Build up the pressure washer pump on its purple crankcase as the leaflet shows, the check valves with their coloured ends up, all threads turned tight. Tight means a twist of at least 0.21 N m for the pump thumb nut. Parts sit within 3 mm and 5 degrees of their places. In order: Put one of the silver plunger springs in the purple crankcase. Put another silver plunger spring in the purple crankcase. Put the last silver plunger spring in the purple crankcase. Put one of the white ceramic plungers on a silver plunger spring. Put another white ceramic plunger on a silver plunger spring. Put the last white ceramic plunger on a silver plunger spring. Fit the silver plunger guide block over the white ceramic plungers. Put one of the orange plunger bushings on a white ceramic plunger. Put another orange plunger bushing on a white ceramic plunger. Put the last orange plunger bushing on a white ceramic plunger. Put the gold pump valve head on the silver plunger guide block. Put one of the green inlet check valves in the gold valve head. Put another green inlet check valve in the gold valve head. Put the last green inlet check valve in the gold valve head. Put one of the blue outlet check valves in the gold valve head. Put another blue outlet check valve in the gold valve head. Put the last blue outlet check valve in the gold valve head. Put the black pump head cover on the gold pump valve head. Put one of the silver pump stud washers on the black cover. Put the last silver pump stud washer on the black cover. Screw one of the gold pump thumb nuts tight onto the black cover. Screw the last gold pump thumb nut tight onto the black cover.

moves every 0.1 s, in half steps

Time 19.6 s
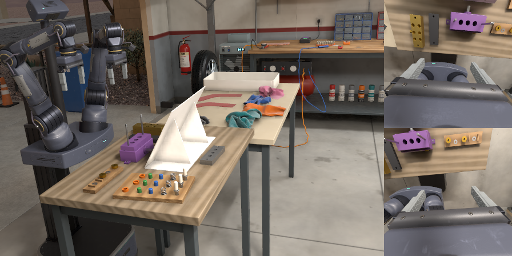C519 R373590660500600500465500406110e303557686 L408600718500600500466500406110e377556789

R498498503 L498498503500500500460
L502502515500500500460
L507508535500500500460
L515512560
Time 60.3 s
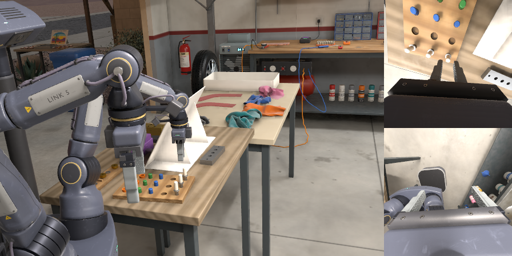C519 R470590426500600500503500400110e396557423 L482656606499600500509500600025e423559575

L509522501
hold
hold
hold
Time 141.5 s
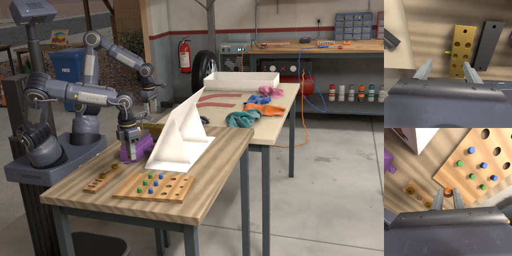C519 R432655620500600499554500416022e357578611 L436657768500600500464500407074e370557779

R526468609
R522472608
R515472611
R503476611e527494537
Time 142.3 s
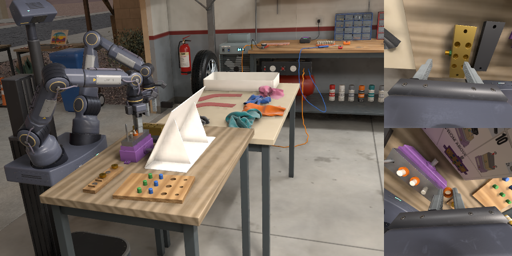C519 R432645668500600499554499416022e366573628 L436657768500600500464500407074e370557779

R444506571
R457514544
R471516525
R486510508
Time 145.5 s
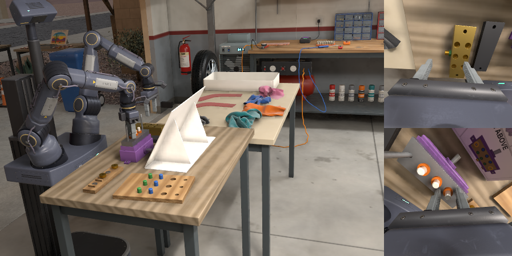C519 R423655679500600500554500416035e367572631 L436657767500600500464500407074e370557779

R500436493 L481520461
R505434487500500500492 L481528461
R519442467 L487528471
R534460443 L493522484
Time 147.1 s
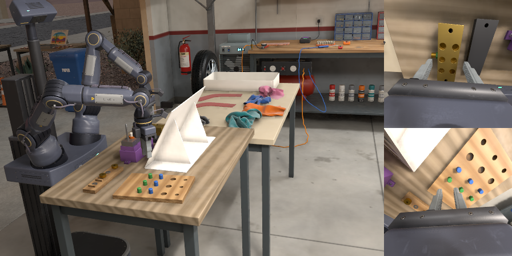C519 R447655615499600500554500416027e370586613 L433664758500600500464500407074e373557776

R500512484
R498502496
hold
hold
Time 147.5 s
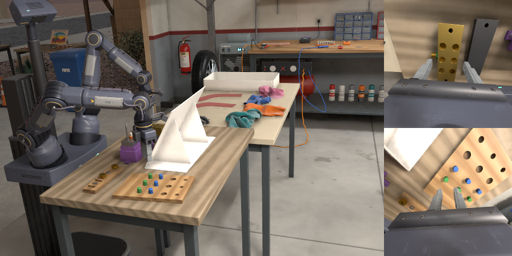C519 R448657613500600500554500416027e370587612 L433664758500600500464500407074e373557776

L498514499
L498528499
L496532500502500501500
L496528500
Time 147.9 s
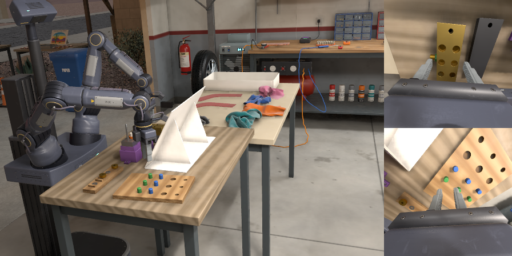C519 R448657613500600500554500416027e370587612 L433669758500600500464500407074e377557774

L497520501
L498512499
L498506499
hold
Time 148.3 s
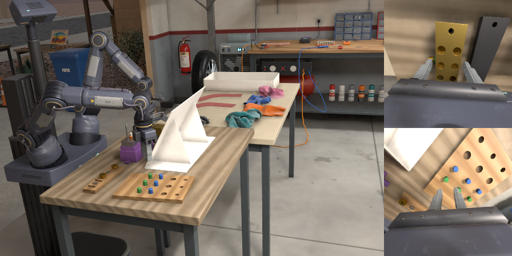C519 R448657613500600500554500416027e370587612 L433673758500600500464500407074e380558772

hold
L497498501500500500460
L497498501500500500460
L498500499500500500460
hold
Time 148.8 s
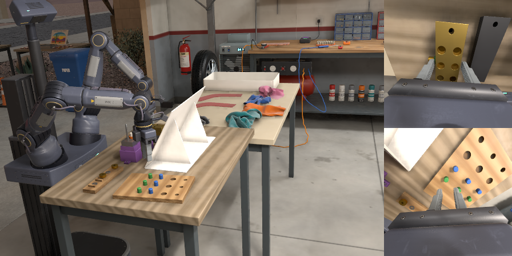C519 R448657613500600500554500416027e370587612 L432673758500600500464500407057e380558772

L498498499500500500460
L498498499498500499490
L498498499498500499490
L498498499500500500490
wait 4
L497482498500498500500
L495466492500496500500
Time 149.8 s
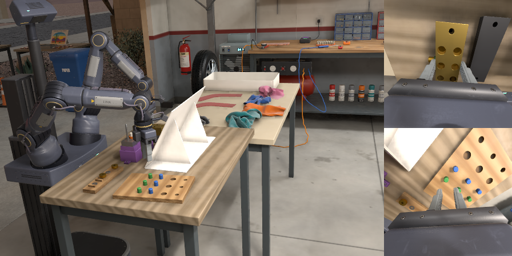C519 R448657613500600500554500416027e370587612 L432672758499600500464500407056e379558772

L494448475501484498500
L490430459499470497500
L485420442498454499500
L483418431498442499500
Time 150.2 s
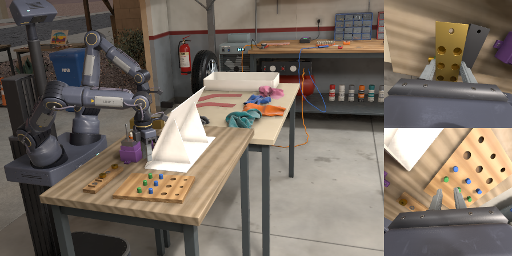C519 R448656613500600500554500416027e370587612 L431660750500600500486500401056e371557776

L481422426500432500500
L481422426500424500500
L481420423501416498500
L481422423499416497500
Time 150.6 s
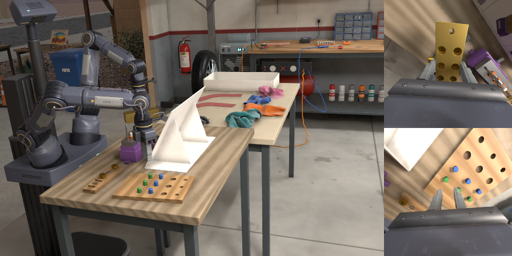C519 R448657613500600500554500416027e370587612 L427644735500600501541501409056e368556778

L480424420498420499500
L480428420498424499500
L482438429500432500500
L483448439500442500500
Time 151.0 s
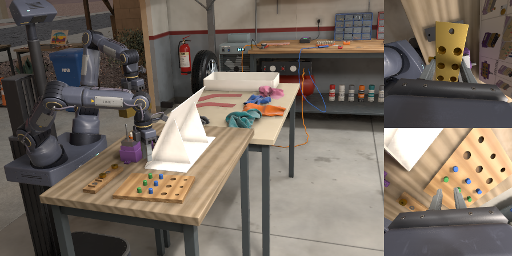C519 R448657613500600500554500416027e370587612 L423630718500600501584500446056e370555773

L487466455500458500500
L490480471498474499500
L495490485498486499500
hold
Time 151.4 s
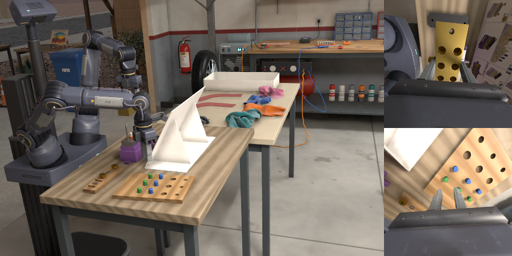C519 R448657613500600500554500416027e370587612 L422626711500600500594500466056e371555770

hold
L497492501
L499492495
L502494469
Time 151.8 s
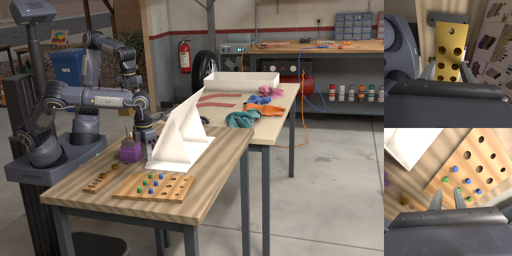C519 R448657613500600500554500416027e370587612 L422626710500600500594500466056e371555770

L507494437e520496440
L512496414
L511498411
L509500431
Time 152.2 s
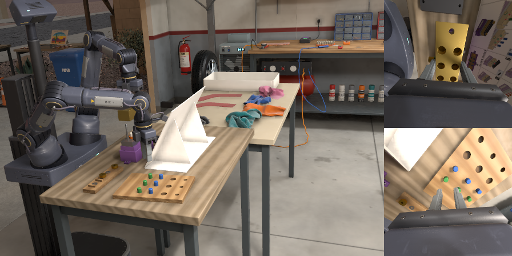C519 R448657613500600500554500416027e370587612 L425627692500600500594500466056e377555755

L505498452
L500498477
L498500492
L498502499
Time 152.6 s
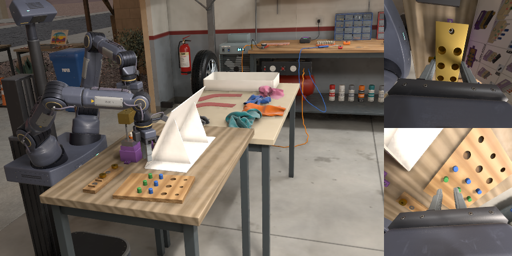C519 R448657613500600500554500416027e370587612 L426628688500600500594500466056e379556749

L498502499
L497502501
L496500502
L497498501
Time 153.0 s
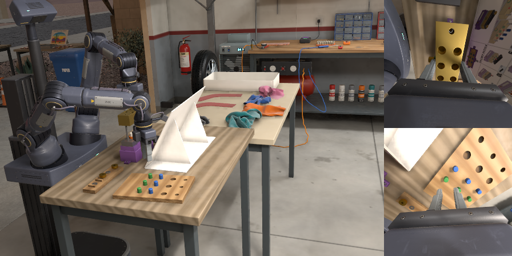C519 R448657613500600500554500416027e370587612 L426630688500600500594500466056e379556749

hold
hold
hold
L497500501
L497508501
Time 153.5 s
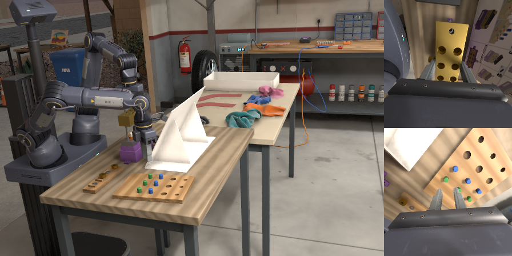C519 R448657613500600500554500416027e370587612 L426631688500600500594500466056e379556749

L497510501
L497506501
L497500501
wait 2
L500500500
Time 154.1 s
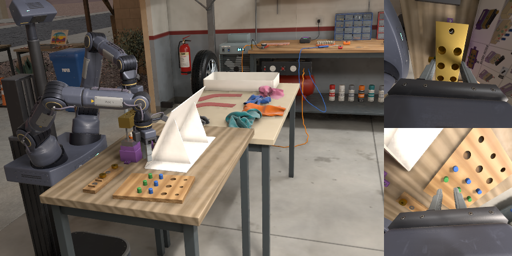C519 R448657613500600500554500416027e370587612 L426633688500600500594500466056e379556748

L500498500
hold
L501498503501500498500
L500498504
L498498503
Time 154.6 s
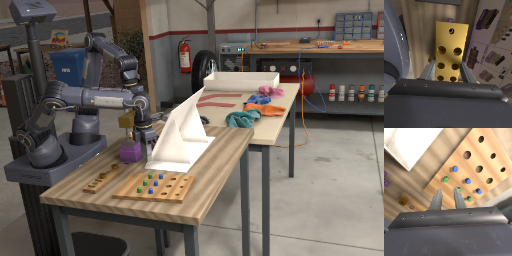C519 R448657613500600500554500416027e370587612 L426633688500600501594500466056e380556748

L496498502
L495496501
hold
L494490499
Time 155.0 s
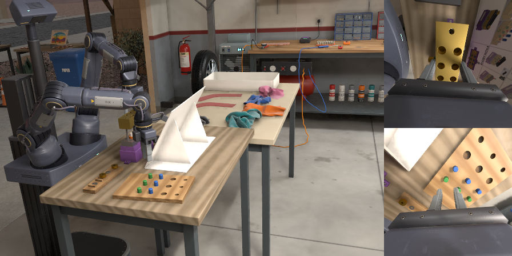C519 R448657613500600500554500416027e370587612 L425634688500600501594500466056e379556748

L495490497
hold
L497492498
L499492497
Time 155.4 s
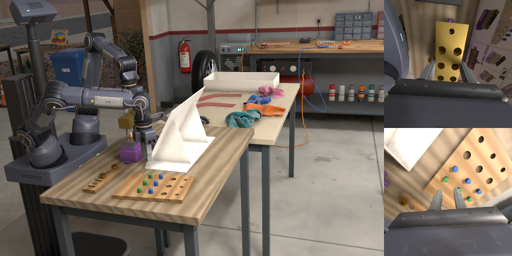C519 R448657613500600500554500416027e370587612 L425633688500600501594500466056e379556748

hold
L501492498
L500494500
L497494501
